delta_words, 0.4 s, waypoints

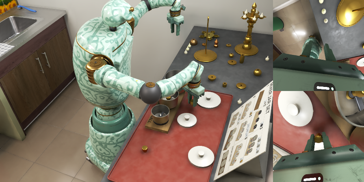R 205 1014 1104, -1 100 0, -61 0 79, 25. L 172 884 1642, 0 100 0, 56 0 -83, 40. Base. Camera 1061, -6 63 77, 100 9 0

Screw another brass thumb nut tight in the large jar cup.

R right 21 up 78 away 72 ccw 22 close 24 L right 0 B500500500
